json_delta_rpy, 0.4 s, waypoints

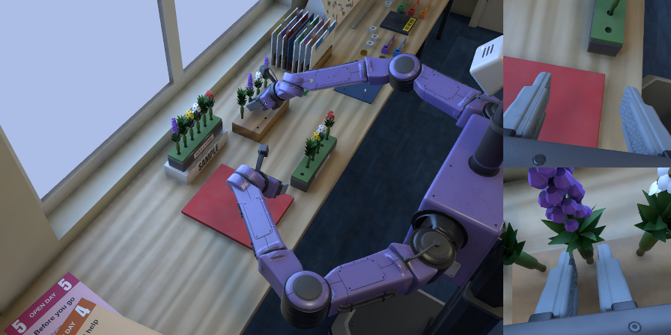R 792 -147 77, 70 5 -71, 7 -100 0, 22. L 517 158 147, 5 -69 -72, -100 -7 0, 68. Base. Camera 75 909 1225, 37 -54 -76, -82 -57 1

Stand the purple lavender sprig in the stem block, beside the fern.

{"right": {"position": {"x": 8.6, "y": 0.5, "z": -3.4}, "rotation": {"roll": 0.0, "pitch": -0.3, "yaw": 0.0}}, "left": {"position": {"x": -0.7, "y": 0.0, "z": 0.3}, "rotation": {"roll": 0.0, "pitch": -0.1, "yaw": 0.0}}, "base": {"forward": -0.1, "left": 0.0, "turn_left": 0.0}}
